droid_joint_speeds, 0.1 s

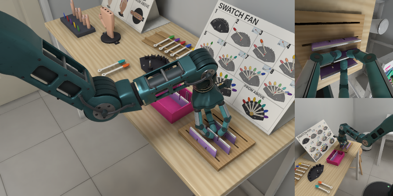R joints 35 29 76 13 -90 100, 476 -323 832, -14 -45 -88, -70 -58 41, 16, tips 0 -16 152, 14 8 153, -14 8 153. Torso joints 673. Base. Camera -47 -508 1474, 55 47 -69, 62 -78 -4

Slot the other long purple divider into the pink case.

[-0.02, 0.00, -0.03, -0.01, 0.04, 0.01, 0.89, 0.000, 0.000, 0.000, 0.000, 0.000, 0.000, 0.000, 0.000, 0.000, 0.000, 0.000, 0.000, 0.00]
